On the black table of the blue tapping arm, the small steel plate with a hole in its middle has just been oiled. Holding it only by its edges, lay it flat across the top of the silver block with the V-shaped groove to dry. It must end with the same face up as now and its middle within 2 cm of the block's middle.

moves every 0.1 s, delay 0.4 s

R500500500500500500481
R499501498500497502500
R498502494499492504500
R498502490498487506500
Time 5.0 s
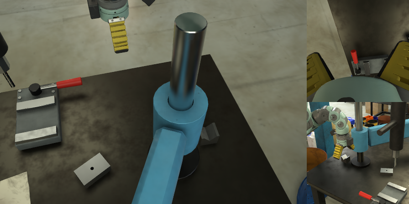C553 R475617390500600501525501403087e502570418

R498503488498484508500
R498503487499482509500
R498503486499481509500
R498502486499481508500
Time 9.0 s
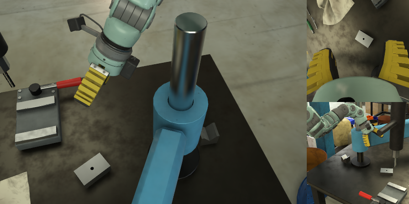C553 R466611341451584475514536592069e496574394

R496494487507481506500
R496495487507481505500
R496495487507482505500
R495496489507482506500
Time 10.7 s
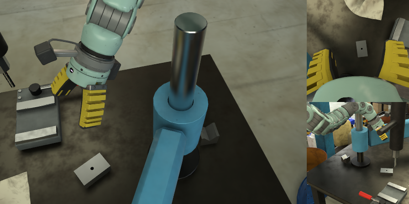C553 R461606325456582462434500575069e486568385

R499522499e499522500
R500528500500499500500e499526501
R500527500e500526501
R500525501e500523501
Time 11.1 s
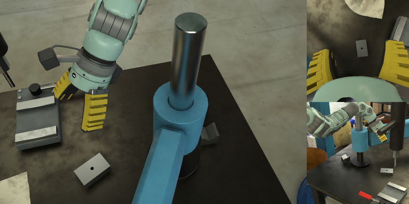C553 R461610325456582462434500575069e486571386

R500520500e500521500
R500522500e500522500
R500521500e500522500
R500524500e500524500
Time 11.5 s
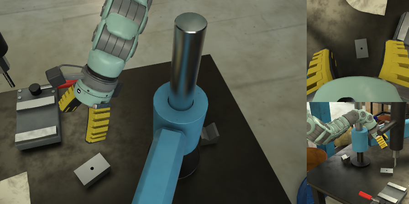C553 R461622325457582462434500575069e486583386

R499522500e500523500
R500521500e500521500
R500520500e500520500
R500521500e500521500
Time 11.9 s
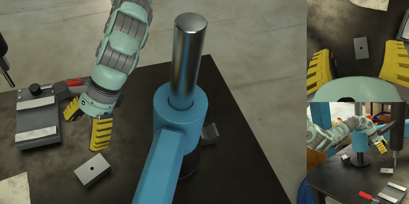C553 R461629325457582462434500575069e486589386

R500521500e500521500
R500520500e500520500
R500520500e500520500
R500521500e500521500
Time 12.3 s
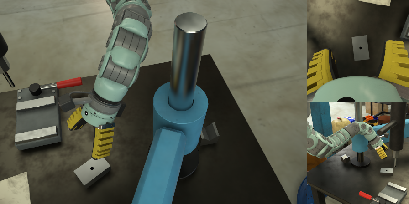C553 R461639325457582462434500575069e486600386

R500522500e500522500
R500521500e500522500
R500523500e500523500
R500524500e500524500
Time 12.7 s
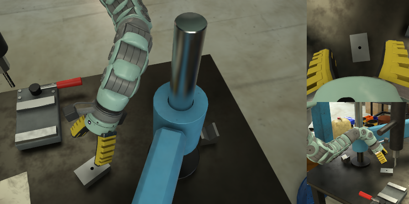C553 R461647325457582462434500575069e486607386

R500522500e500523500
R500516500e501520499
R499511500e501515499
R500506500
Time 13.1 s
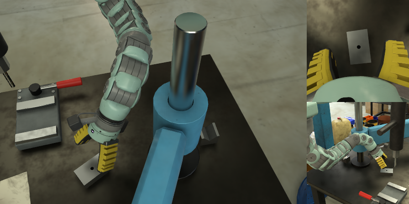C553 R461657325457582462434500575069e486618386

hold
hold
hold
hold
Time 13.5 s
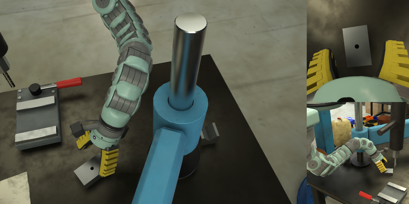C553 R461662325457582462434500575069e486624386

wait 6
R500501499
R498507496500501500500
R495513494
R494516494
R495516496
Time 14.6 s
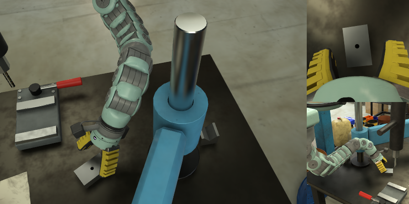C553 R461662325457582462434500575069e486624386

R497513497
R497509497
R499505498
hold
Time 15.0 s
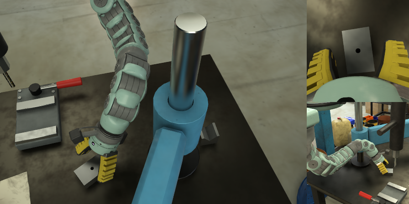C553 R460668323456582462435500576069e482626383

hold
R500500500500500500460
R500501500500500500460
R500501500500500500460
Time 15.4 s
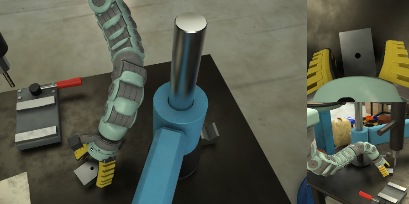C553 R458671322456582462435500576069e481627383

hold
R500500500500500500460
R500500500500500500460
R500500500500500500460
R500500500500500500490
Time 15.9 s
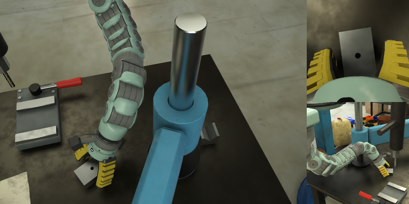C553 R459671322456582462435500576062e481627383

R500500500500500500490
R500500500500500500490
hold
hold
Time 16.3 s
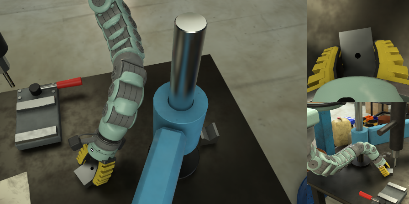C553 R459671322456582462435500576048e481627383

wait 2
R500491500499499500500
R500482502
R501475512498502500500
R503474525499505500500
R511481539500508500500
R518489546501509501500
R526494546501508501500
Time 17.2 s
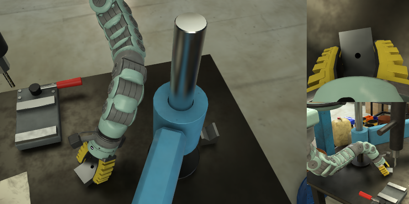C553 R459668323457582461434501575048e482626384

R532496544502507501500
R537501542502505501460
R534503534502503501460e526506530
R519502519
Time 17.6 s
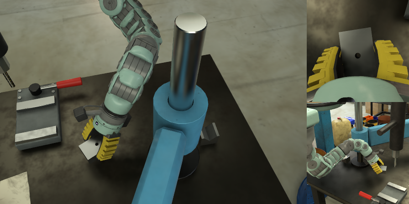C553 R463661337454582465440502580048e495626394

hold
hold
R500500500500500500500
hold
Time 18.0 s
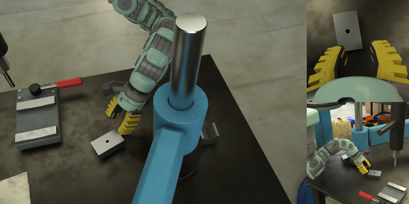C553 R477661355452582469446500584036e509627410

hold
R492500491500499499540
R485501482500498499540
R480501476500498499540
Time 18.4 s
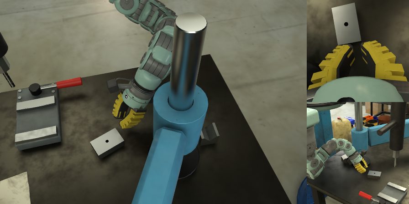C553 R477661355451582469446500584004e509627410

R482503477501497499540
R484504481501498499540
R488505486500498499540
R494504493500499499540
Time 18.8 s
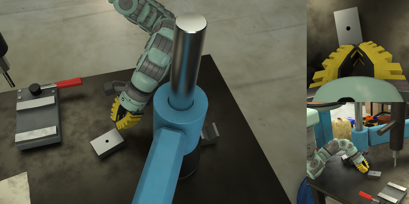C553 R473661350452582469445500583000e505627404

R498502498500499499537
hold
hold
hold
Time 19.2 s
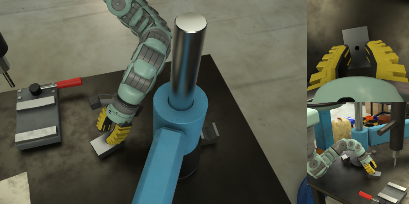C553 R468663343454583469443499582035e499628398

hold
R498507497
R495513495499501500500
R494515495
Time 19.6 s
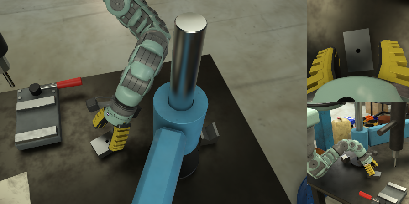C553 R467663343455583468442500582065e499628398

R495514497
R496512497
R497509498
R498504499
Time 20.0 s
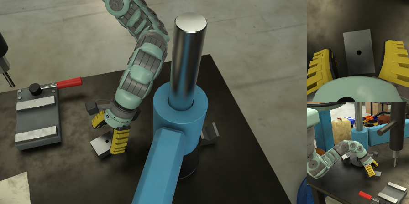C553 R466665342455583468443500582069e498629398

hold
hold
R500500499500500500460
R500500499500500500460
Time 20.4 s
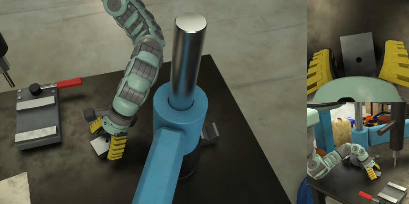C553 R465670341455583468443500582069e495632397

R500500500500500500460
hold
hold
R500500500500500500460
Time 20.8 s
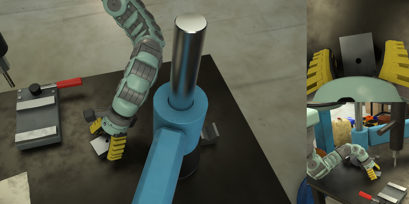C553 R465671341455583468443500582069e495632397

R500500500500500500460
R500500500500500500460
R500500499500500500490
R500500499500500500490
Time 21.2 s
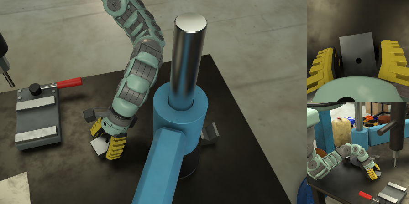C553 R465671341455583468443500582057e495632397

R500500500500500500490
hold
hold
hold
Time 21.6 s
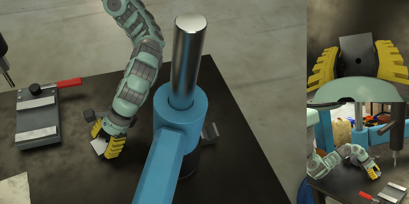C553 R465671341455583468443500582048e495632397

hold
R500497500
R500493500
R500488499
R499485498
R500487499
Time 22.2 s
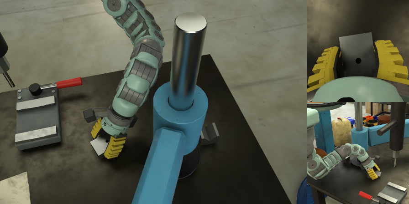C553 R465671341455583468443500582048e495632397

R501489500
R501492500
hold
hold
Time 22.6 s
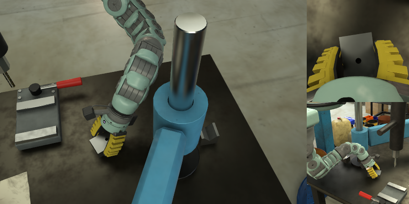C553 R464668341455583468443500582048e496630397

hold
hold
hold
R499498499
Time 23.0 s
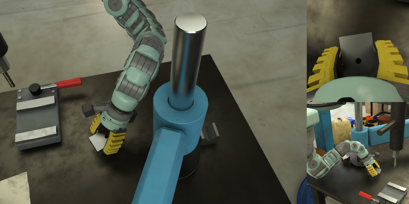C553 R465665341455583468443500582048e496629397

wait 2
R500497499
hold
R501497500
R505495505
R511492510
R518490517500501500500
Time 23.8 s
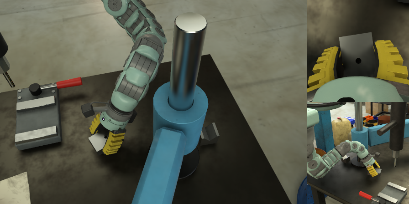C553 R464665341455583468443500582048e496629396

R523489523
R529491529
R533493532
R537494532501500500500
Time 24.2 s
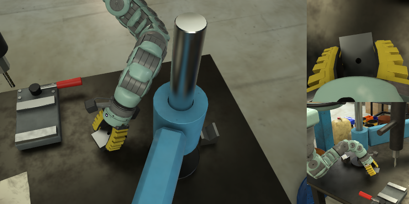C553 R467663344455583468443500582048e498628398

R539495530501499500500
R542495525501497500500
R544494520501496500500
R547491511500495500500
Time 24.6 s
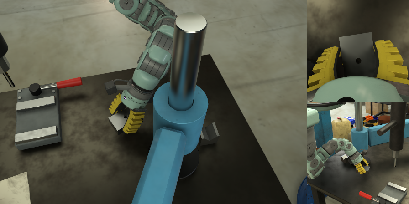C553 R479660356454583468443500582048e508627409

R548489503500494500500
R549487495499493500500
R548486488499492500500
R547489484499492499500
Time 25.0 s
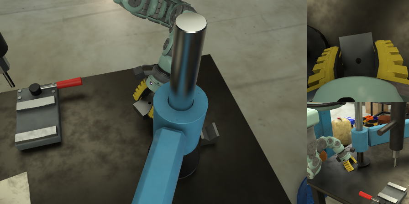C553 R496658365456583467440500580048e517625421

R546493480499492498500
R543498478499493498500
R540501476499496499500
R529504475499501500500
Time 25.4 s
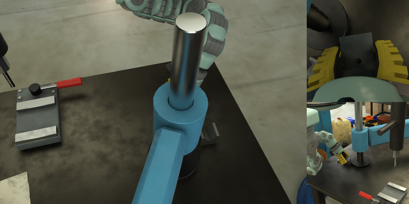C553 R517654363459583462432500573048e524620419

R517507475500506500500
R507507480501509499500
R502503487502509498500
R500500494502507498500
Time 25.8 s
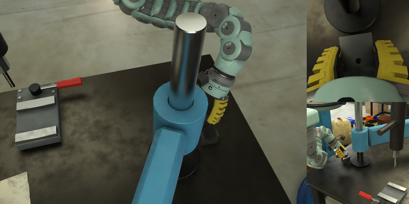C553 R533655353461582458428500569048e526615404

hold
R500498500500501499500
hold
R500497499
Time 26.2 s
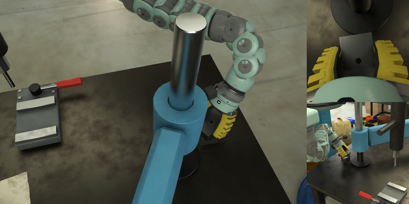C553 R534658348457583465436500577048e527609393

hold
R500499498
R500501498
R499503497
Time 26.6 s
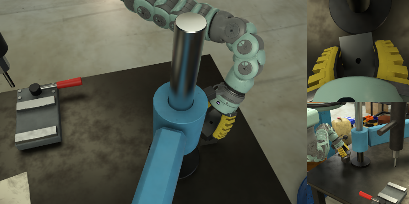C553 R534658348457583465437500578048e527609393

R500503498
R500503499
R501502499
R501501499
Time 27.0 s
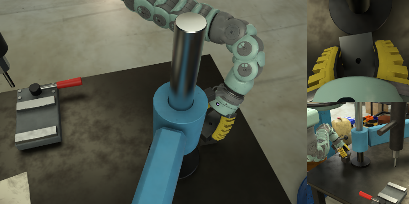C553 R534659347457583465437500578048e527609393

R501500499
R501501500
R500502500
R500498500
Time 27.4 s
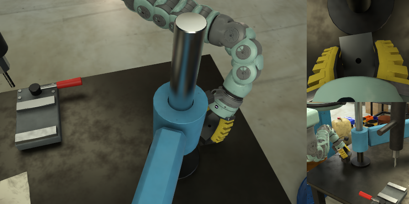C553 R534661347457583465437500578048e527609392

hold
hold
hold
hold
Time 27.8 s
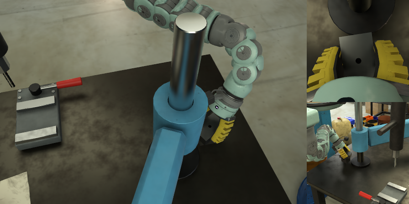C553 R534661347457583465437500578048e527609392

hold
R500500499499500500512
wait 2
R500500500
hold
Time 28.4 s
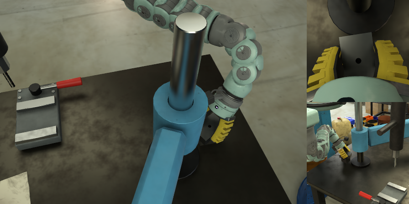C553 R534661347457583465437500578048e527609392

hold
R501499501500500500526
R503490503
R507480506
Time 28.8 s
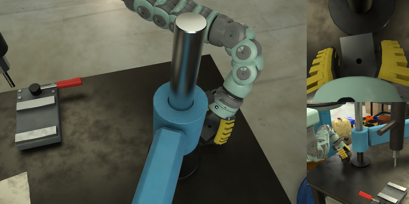C553 R534661347457583464437501578061e527610393

R512467509e504472502
R515458512e506458499
R514459512e506452498
R511468510e506459499
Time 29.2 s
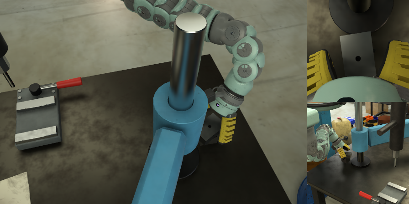C553 R535658348457583464437501578080e527609393

R506482506e505475500
hold
hold
hold
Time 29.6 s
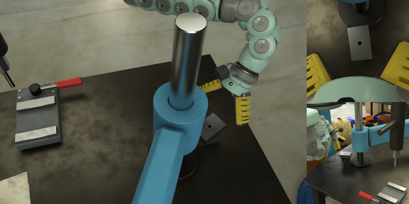C553 R540643352457583464437501577087e529595394

hold
hold
hold
hold
